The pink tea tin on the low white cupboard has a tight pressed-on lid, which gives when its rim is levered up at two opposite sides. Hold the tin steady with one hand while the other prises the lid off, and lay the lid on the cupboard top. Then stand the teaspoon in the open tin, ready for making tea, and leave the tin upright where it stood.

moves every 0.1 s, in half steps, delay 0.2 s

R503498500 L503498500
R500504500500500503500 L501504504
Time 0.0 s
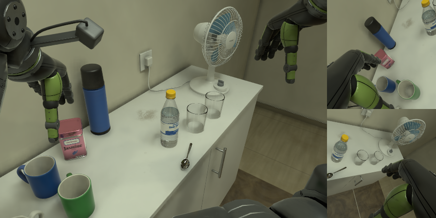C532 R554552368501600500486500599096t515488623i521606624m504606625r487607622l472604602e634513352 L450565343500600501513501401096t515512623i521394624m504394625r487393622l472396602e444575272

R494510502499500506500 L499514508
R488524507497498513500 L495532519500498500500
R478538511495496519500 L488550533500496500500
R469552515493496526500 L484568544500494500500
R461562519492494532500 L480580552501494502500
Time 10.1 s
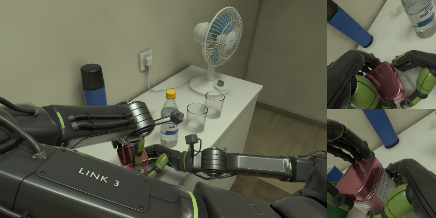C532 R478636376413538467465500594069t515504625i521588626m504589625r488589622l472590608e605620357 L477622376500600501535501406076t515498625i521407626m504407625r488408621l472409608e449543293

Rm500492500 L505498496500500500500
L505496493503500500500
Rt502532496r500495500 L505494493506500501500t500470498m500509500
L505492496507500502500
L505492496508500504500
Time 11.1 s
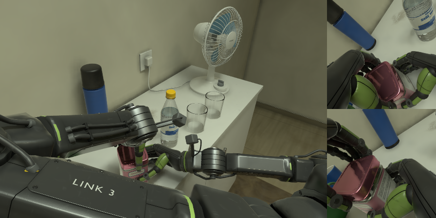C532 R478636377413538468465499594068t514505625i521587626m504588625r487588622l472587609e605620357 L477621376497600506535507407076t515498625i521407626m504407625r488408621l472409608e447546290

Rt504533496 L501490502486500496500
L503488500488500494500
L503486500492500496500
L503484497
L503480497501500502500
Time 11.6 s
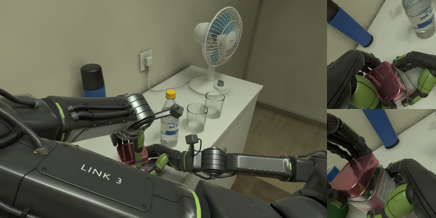C532 R478636377413538468465500594068t514505625i521587626m504588625r487588622l472587609e605620357 L477619376501600497535497406076t515498625i521407626m504407625r488408621l472409608e450541293

L505476496504500502500
L503472497507500502500
L503474497
L502480499503500500500
L502486499t502469498m499509500
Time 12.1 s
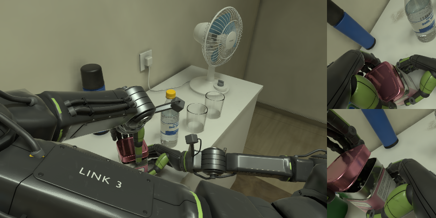C532 R479637377413538468465500594068t516505625i520588626m504589625r487588622l472587609e605620357 L477614376500600499535499406076t515498625i521408626m504407625r488409621l472409608e450539291

Rt501532496i500482499 L502492499
hold
hold
hold
hold
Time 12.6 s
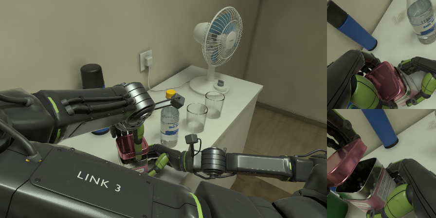C532 R478637377413538468465500594068t516505625i521588626m504589625r487588622l472587609e605620357 L477612376500600500535500406076t517498625i521408626m504407626r488409621l472409608e450539289

R503494497
Rt500532496r501495500
Lt499469498i500519500r500506500
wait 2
L496496508
L488496523
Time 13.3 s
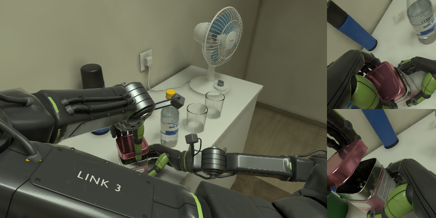C532 R479636377413538468465500594068t515505625i521588626m504589625r487588622l472587609e605619357 L477612376500600500535500406076t517498625i521408626m504408626r487409621l472409608e450539289

L476496543
L464498560
L454500576
R502496499 L449502583
L451516579t498469497i500519500m501508499
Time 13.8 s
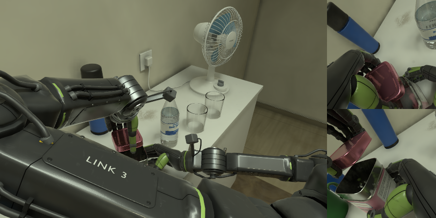C532 R479636377413538468465500594068t514505625i521588626m504589625r487588622l472587609e605619357 L472612385500600499535499406076t516498625i521408626m503408626r487409621l472409608e452537296

L457536571
L466560556501498502500
L473576543
L478586530
L485586523
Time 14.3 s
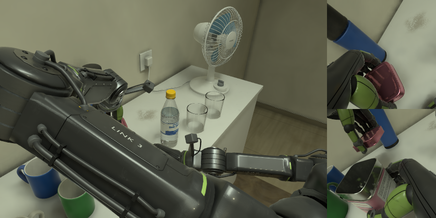C532 R478636377413538468465500594068t514505625i521588626m504589625r487588622l472587609e605619357 L460620405501600499535499406076t515499624i521408626m504408625r487409621l472409608e456539314

L492574512
L497560505
L500544500t501469498
L502528499
L503514497
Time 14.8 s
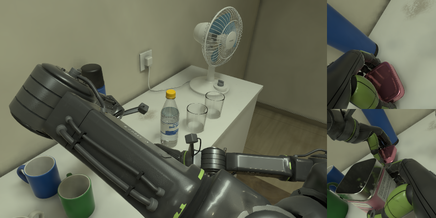C532 R478636377413538468465500594068t514505625i521588626m504589625r487588622l472587609e605620357 L456641411500600499535499406076t515499624i521408626m504408625r487409621l472409608e458549326

L503506497
hold
hold
Lt501476499i500514500m500505500r500505500
L502502496t500492500i500504500m500502500r500501500
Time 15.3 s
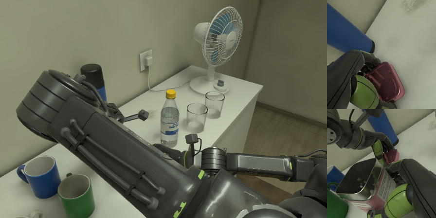C532 R479636377413538468465500594068t514505625i521588626m504589625r487588622l472587609e605619357 L456645412500600501535500407076t515499624i521409626m504408625r487410621l472409608e459552327

Lt500501500i500499500m500499500r500499500l500499500
L502500496t500503500i500496500m500496500r500496500
L502492496t500504500i500495500m500494500r500494500l500497499
L503480495t500507500i500492500m500489500r500490500l500490495
L505456493i500495501
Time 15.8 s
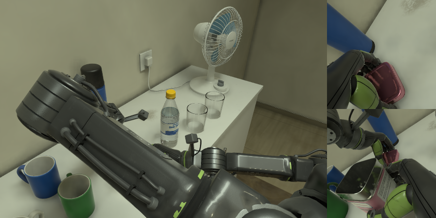C532 R478636377413538468465500594068t514505625i521588626m504589625r487588622l472587609e605619357 L456645412500600500535500406081t515503624i521406626m504407625r487408621l472408608e459552327

L508436491i500497500m500495500r500494500
L513416484i500498500
L517406476t500499500
L519402469
L524408463
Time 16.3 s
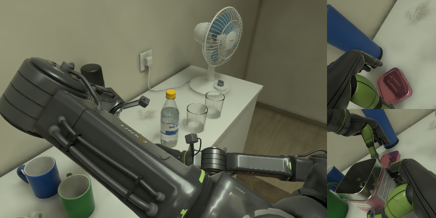C532 R478636377413538468465500594068t514505625i521588626m504589625r487588622l472587609e605620357 L457630409500600500536500407095t515509624i521401626m504397625r487398621l472398603e458545322

L533422452
L540440439
L547462425e489482436
L553480416
L553494416
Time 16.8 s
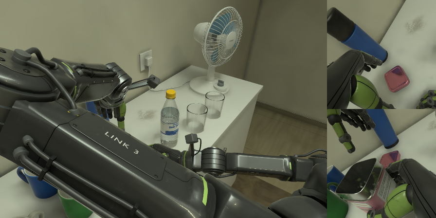C532 R478636377413538468465500594068t514505625i521588626m504589625r487588622l472587609e605619357 L465610397500600500536500407095t515508624i521399626m504397625r487398621l472398603e455536306

L551504423
L540512439
L527518457
L517526476
L510532490
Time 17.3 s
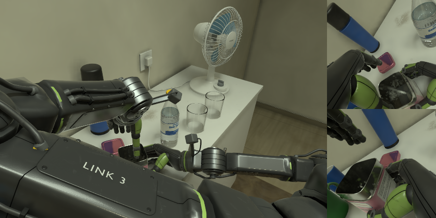C532 R478636377413538468465500594068t514505625i521588626m504589625r487588622l472587609e605619357 L476611378500600500536500407095t515508624i521399626m504397625r487398621l472398603e451537291

L505534496
L503532497
L503528497
L503524497
L502516499
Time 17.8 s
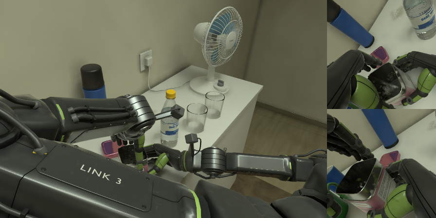C532 R478636377413538468465500594068t514505625i521588626m504589625r487588622l472587609e605619357 L477620376500600499536500407095t515508624i521399626m504397625r487398621l472398603e450540292

Rt503532496m501493499r500495500 L502510499
hold
hold
hold
Rt501516500i500491500m500496500r500498500 Lt500486500i500497499m500513500r501512500l500506503
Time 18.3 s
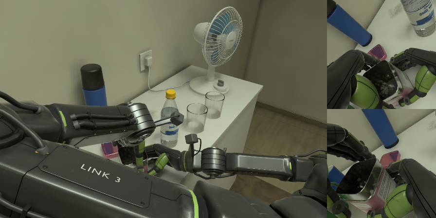C532 R478636377413538468465500594068t514505625i521588626m504589625r487588622l472587609e605619357 L477624376500600500536500407095t515508624i521398626m504397625r487398621l472398603e449542294

Rt499500500i500499500m500500501r501500500 Li500498499
Rt500498500i500502500m500502500r500502500l500501500 Lt500488500m500513500r500512500l500505503
Rt500497500i500505500m500504500r500504500l500504499 Lt500501500i500499500m500500501r499500500l500503502
Rt501491500i500512500m500511500r500511500l500513495 Lt500495501i500502501m500501501r500497500
Rt502490500m500510500r500510500l500512495 Lt500483500i499508502m500504500r500497500
Rr500508500 Lt501469497i499516503m500509499
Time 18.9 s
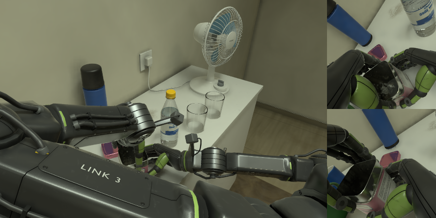C532 R478636377413538468465500594075t514501625i521591626m504592625r487591622l472589609e605619357 L477624376500600500536500407079t515497624i521399626m504407625r487409622l472404607e449542294

Rt501498500 Lt501472497m500509499
R507496499 Lt502470495i500515501m500512499r500503500l500503501
R515492503l501499500 Lm500513499r500504500
R530486509 L502494499t502470495
R548478515l500499501 L500490500m500514499r500505500
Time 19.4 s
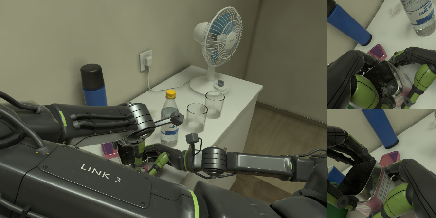C532 R479636377413538468465500594093t515492624i521600626m504600625r487601622l472600604e605619357 L477624376500600499536499407069t515491625i521406627m504408625r487408621l472407608e449542294

R567470522i500501500 L500478503
R582462528l500499501 L498466504
R591456532l500501499 L491460508
R593456532 L476458515501502502500
R593456532 L458464524t499470495i500510501m501514499
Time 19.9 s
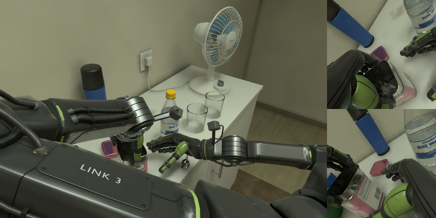C532 R495629383413538468466500594093t515493625i521601626m504600625r487601622l472599605e619617363 L476619377500600499536499407068t517490625i521407627m504408625r487410621l472408608e449541293

R593454532 L441476535
R595452534 L429488545
R596454535e586424517 L420494550500502500500
R597454534 L415496551
R596452533 L415496551501502502500
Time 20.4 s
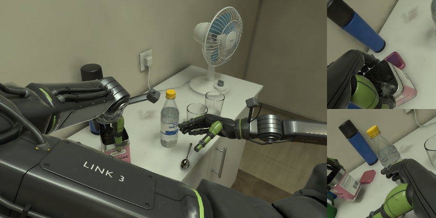C532 R520617393413538468465500594093t515493625i521601626m504600625r487601622l473597606e643605370 L462614386500600499535499406068t516490625i521407627m504408625r487410621l472408608e450539293

R596452533 L414498552
R596454533500498500500 L414498552503502500500
R593456532 L418498549t498471495
R593454535e532336479 L424500543501502502500
R595452534501500502500e517350470 L438506538
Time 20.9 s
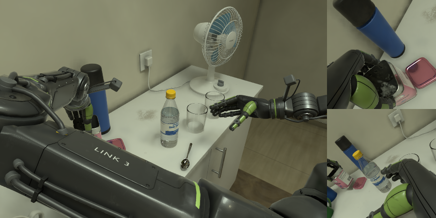C532 R546606402413538467465500594093t515493625i521601626m504600625r487601622l473597606e665580370 L438614401501600500533499405068t516490625i521407627m504408625r487410621l472408608e451543303

R596454530e509374464 L453512528
R593456532e512412464 L470518517
R582462528e513444469 L485524510
R565470519499498498500e512470477 L494526505
R545480515e510486487 L497526500
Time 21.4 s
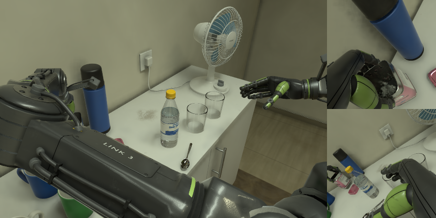C532 R570594411413537468465499594093t515493625i521601626m504600625r487601622l473598606e673547361 L425618409500600500532499405068t515491625i521407627m504408625r487409621l472408608e452551314

R525488508 L497518500
R510494502 L500510500
L502504499
L502504496
hold
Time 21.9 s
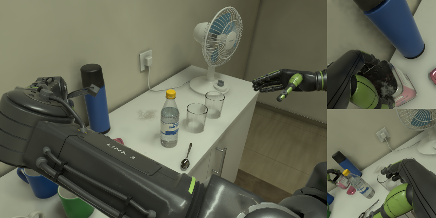C532 R578590415413537467465500594093t515493625i521601626m504600625r487601622l473598606e675542357 L424624410500600500532500405068t515491625i521407627m504408625r487409621l472408608e452554317

hold
hold
Lt500470495i501509501m500514499
R502500499
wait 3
Lt500483499i500505501m500508500r500502500
L502500496t500498500i500501500m500501500r500501500
Lt500502500i500498500m500498500r500498500l500499500
R500498497 Lt500504500i500499501m500496500r500496500l500497499
L502494496t500513499i500493499m500491500r500493500l500490496
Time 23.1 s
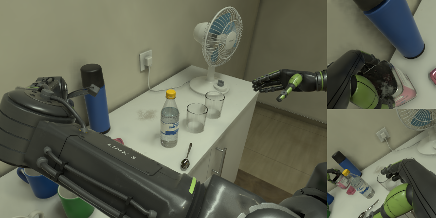C532 R578591415413538467465500594093t515493625i521601626m504600625r487601622l473598605e675542358 L424624410500600500532500405070t515492625i521406627m504408625r487409621l472408608e452554317

L500484497t501518498i500491498m500487500r500490500l500489494
L502468499t500517498i500490497m500492500l500492496
L503454500t500508499i500494498r500493500
L503448500
L503448500i500501501
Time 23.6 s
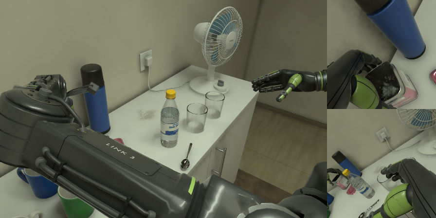C532 R578591415413538467465500594093t515493625i521601626m504600625r487601622l473598605e675542358 L423621410500600500532500405096t515509623i521396625m504395625r487399621l472399604e452553316

L502458499i500502501
L502470499t500499500
hold
hold
hold
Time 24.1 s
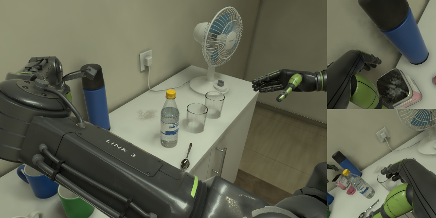C532 R578591415413538467465500594093t515493625i521601626m504600625r487601622l472599605e675542358 L423610410500600500532500405096t515511623i521396625m504395625r487395622l472397603e453549315

L503496497
hold
Li499500500m500507500r500501500
Lt500501500i497499499m500530495r500519500l501508504
Li495499499m501553475r501551486l503535505
Lt500502500i495498499m502551458r503562457l507560486
Lm503531456r503543447l506554460
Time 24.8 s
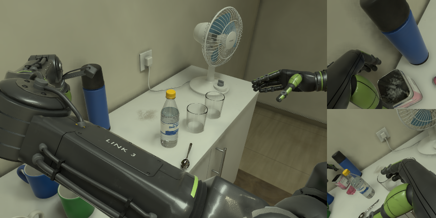C532 R578591415413538467465500594093t515493625i521601626m504600625r487601622l472599605e675542358 L423610410500600500532500405091t515511623i519397625m504414624r487406622l472401605e453549315

Lr502516459l504528452
Ll500506469
Lm500501496r500500495l500500491
Lt500490502i500505502l501500497
L508498488t500484501i500512502m500500499
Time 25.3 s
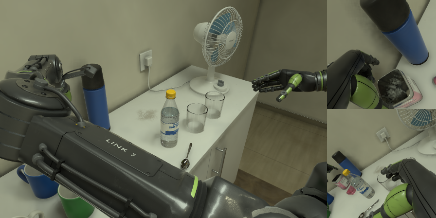C532 R578591415413538467465500594093t515493625i521601626m504600625r487601622l472599605e675542358 L423610410500600500532500405072t515512623i515394624m506456576r490460567l478461562e453549315

L517498476t500485499
L527498457503500500500t500489495i500512497
L539500440504500502500t500490489i500510492
L552502421504500502500t501489484i500512485
L559502414504500502500t501490487i501511485
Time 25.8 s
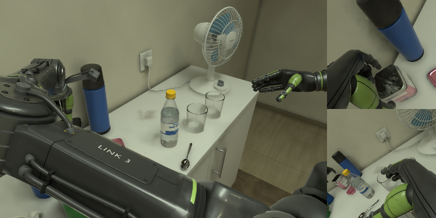C532 R578591415413538467465500594093t515493625i521601626m504600625r487601622l472599605e675542358 L427610404499600501532501405046t515494622i515410624m506456574r490460566l479461560e451548309

L555502419503498500500t501488492i501510490
L548502430503500500500t501490497i502510496e477580415
L545504438503500500500t500494499i501509499e479640427
L540504444t501493500i501505500e492676452
L536500450500500500500i500505500e511666478
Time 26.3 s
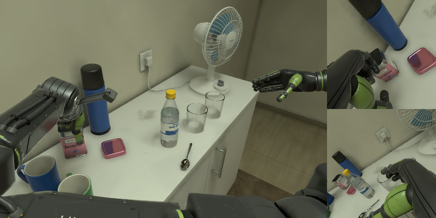C532 R578591414413537467465500594093t515493625i521601626m504600625r487601622l472599605e675542358 L440611384498600506532506406020t517477607i517428608m506456575r490460566l479461560e444556284

L532502448500500500500t500501499i501504498m500500499r500500499l500500499
L537502441501498502500t500501500i500503500m500500499r500499500
L547506431500496503500t500499500m499500500
R503498497 L559508436501490502500t500499500i500500501m500500501
L568514460500484500500t500494497i501507497m500500499r500500498l500499499
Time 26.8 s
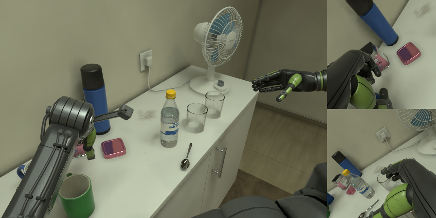C532 R578591415413538467465500594093t515493625i521601626m504600625r487601622l472599605e675542358 L450612370497600509534510406014t517474606i518434607m506456574r490460566l479461559e447596275

L565518485496482498500t500499500i500500499m501500500r500501500l500500501
L552516504496482498500i500499500
L540512514497484500500m500500501r500500501l500500501
L537510517497486500500
L535510515497486497500e480442539
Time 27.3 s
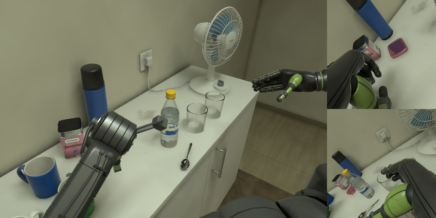C532 R578591415413538467465500594093t515493625i521601626m504600625r487601622l472599605e675542358 L466616364496600509547509412010t517471606i518435607m507457574r490460566l479461560e449600273

L536510512499484496500e491474546
L534512513499484498500e503518554
L535512518499486498500e516552564
L536510519499488498500
L537510517499488498500
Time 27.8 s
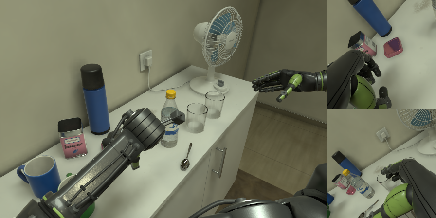C532 R578591415413538467465500594093t515493625i521601626m504600625r487601622l472599605e675542358 L474620369496600506559507420011t517472607i518434607m506457574r490460566l478461560e445592285

L541510518500484500500
L546514522499480498500e538546578
L551514525499480498500e536524582
L553514527497480500500e516476580
L553516527497480500500e505440579
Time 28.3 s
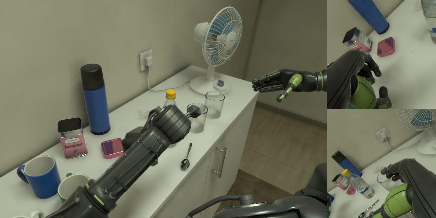C532 R578591415413538467465500594093t515493625i521601626m504600625r487601622l472599605e675542358 L485624375498600505571505430011t517472607i518434607m506457574r490460566l478461560e453607303

L547516523499480498500e505426573
L547516523499480498500e513432572
L558520530497474497500e532432587
L573526539497468497500e558438603
L577528543497466497500e572454598
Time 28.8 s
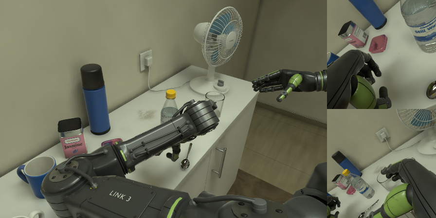C532 R578591415413538467465500594093t515493625i521601626m504600625r487601622l472599605e675542358 L499629382498600503583504445011t517472607i518434607m506457574r490460566l478461560e457594324

L573532542497468497500e577468585
L558536540499476498500e569474565
L540538540499484498500e556478547
L523538535499490498500e545486533
L511538530e528498518
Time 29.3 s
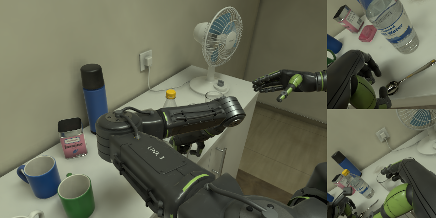C532 R579591415413537467465500594093t515493625i521601626m504600625r487601622l472599605e675542358 L517638394499600500595501469011t517472607i518434607m506457574r490460566l478461560e474582347

L504530520e520504512
L500518513e508510504
L501508507e503510500
Le504504502
hold
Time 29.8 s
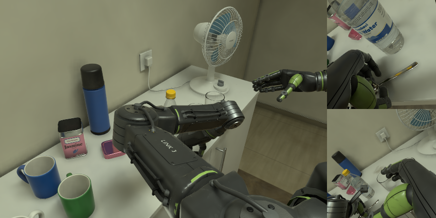C532 R579591415413537467465500594093t515493625i521601626m504600625r487601622l472599605e675542357 L519646401500600499596500472011t517472607i518434607m506457574r490460566l478461560e482581352

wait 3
L497498497
L496498498
hold
L497498497
hold
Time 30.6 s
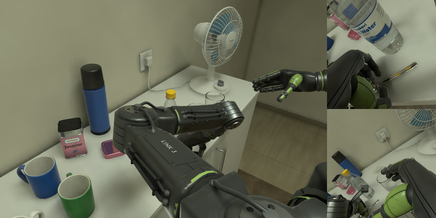C532 R579591415413537467465500594093t515493625i521601626m504600625r487601622l472599605e675542357 L519646401500600499596500471011t517472607i518434607m506457574r490460566l478461560e482582352

hold
L499500498
L500504500
L498506501500498500500
L498508501
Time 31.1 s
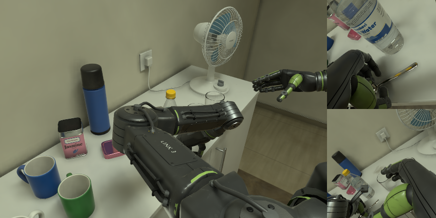C532 R579591415413537467465500594093t515493625i521601626m504600625r487601622l472599605e675542357 L519646401500600499596500472011t517472607i518434607m506457574r490460566l478461560e482582352

L496508501
L497508500
L499508498
L500508497
L500508497
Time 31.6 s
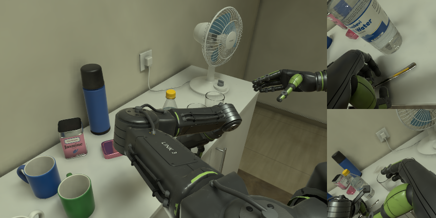C532 R579591415413537467465500594093t515493625i521601626m504600625r487601622l472599605e675542357 L518649401500600499596500472011t517472607i518434607m506457574r490460566l478461560e482583352

L500510497
L499510498
L499498498
hold
Li499500501
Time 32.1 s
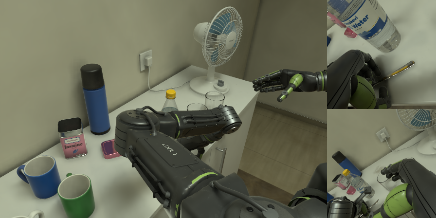C532 R579591414413537467465500594093t515493625i521601626m504600625r487601622l472599605e675542357 L518651401500600500596500472011t517471606i518434607m506457574r490460566l478461560e483584352

hold
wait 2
L500494497t500495500i500505501
L499492498
L499492498
Li501506500
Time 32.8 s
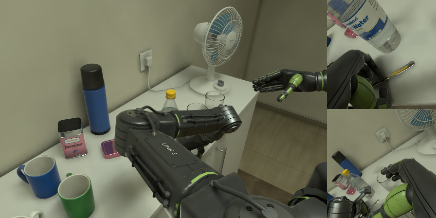C532 R579591415413537467465500594093t515493625i521601626m504600625r487601622l472599605e675542357 L518650401500600499596500472010t517471607i517435608m506457574r490460566l478461560e483584352

Lt500499500i501506499
Lt500501500i501506499
Lt500504500i500506500
Li500505500
Lt501496498i501503498m500500499r500500499l501500499
